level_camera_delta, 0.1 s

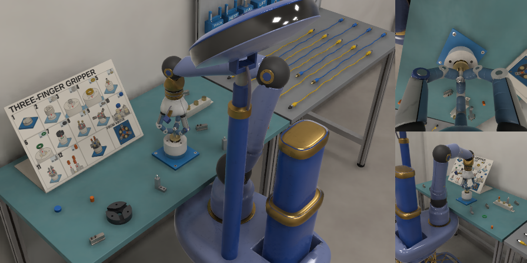R -68 1067 1395, 0 100 0, -73 0 68, 11, tips 0 -14 132, 11 6 132, -12 7 132. Base. Camera 1170, 1 61 80, 100 -1 0

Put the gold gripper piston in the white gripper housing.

R500503500500501499489t500504498i494497496m506497496 B500500500
